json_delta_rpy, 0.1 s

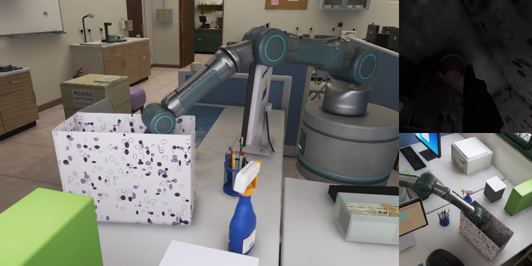R 634 519 37, 22 11 -97, 66 71 23, 54. Camera 272 1189 543, 25 -89 -37, -96 -27 1

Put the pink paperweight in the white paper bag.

{"arm": {"grip": 0.70}}
